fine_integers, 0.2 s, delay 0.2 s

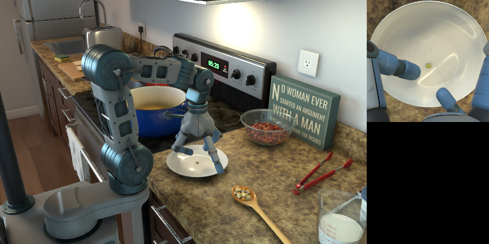R 470 8 35, 0 0 -100, 100 0 0, 39, tips 0 -27 128, 124 0 138, 0 31 130, -124 0 138. Camera -44 -804 603, 45 79 -42, 87 -50 -1
47025,793,3454,-22212,-22199,49,3870,0,-2662,12785,12392,0,13824,0,3107,12958,-12387,0,13829

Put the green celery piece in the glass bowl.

47154,951,2876,-22331,-22083,20,2271,0,-1987,12781,12364,0,13809,0,2132,12776,-12364,0,13809
